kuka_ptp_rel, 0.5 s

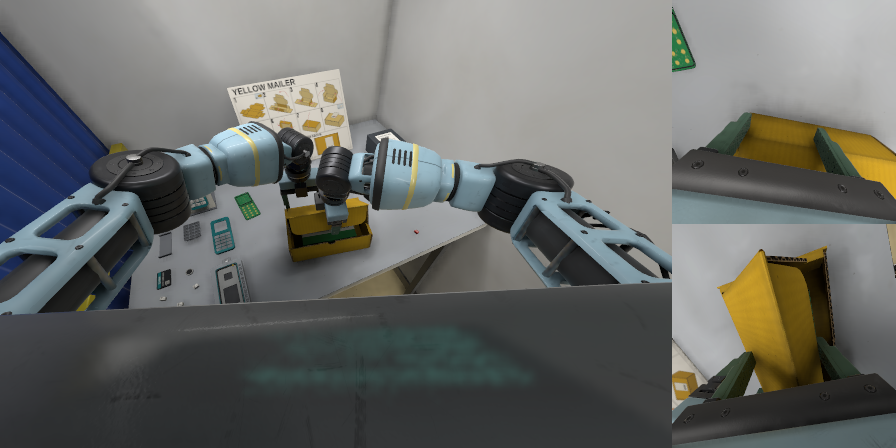R joints 82 15 -89 90 61 -81 -21, 482 -13 954, 27 4 -96, -95 -13 -27, 83. L joints 89 6 -103 50 -88 74 53, 566 73 914, 1 1 -100, 14 -99 0, 88. Torso joints 519. Base. Camera 83 -4 1436, 61 -3 -79, -5 -100 0

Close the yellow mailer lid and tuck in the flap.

R: PTP_REL {A1 -0.50, A2 -0.59, A3 0.68, A4 -1.36, A5 4.14, A6 -2.41, A7 -1.29}
R: GRIP(81.8)
